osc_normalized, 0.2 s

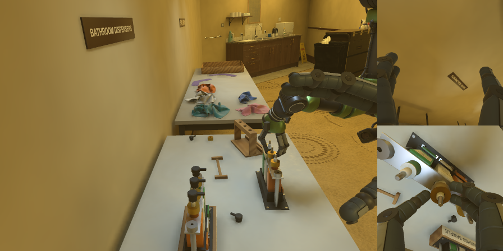R 425 -145 169, -1 0 -100, -67 75 1, 29, tips 0 -24 144, 12 23 146, -12 22 146. L 512 495 521, 96 28 -8, -25 64 -73, 126, tips 0 75 145, 12 -74 147, -12 -74 147. Base. Camera 626 767 653, 11 -92 -37, -99 -10 -7

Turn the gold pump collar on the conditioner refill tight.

[-0.002, 0.002, 0.000, 0.000, 0.001, 0.678, 0.53, 0.000, -0.006, 0.004, 0.000, 0.007, 0.004, 0.000, 0.011, 0.003, -0.002, -0.002, 0.002, 0.000, 0.000, 0.000, -1.00, 0.000, 0.000, 0.000, 0.000, 0.000, 0.000, 0.000, 0.000, 0.000, 0.000, 0.000, 0.000]
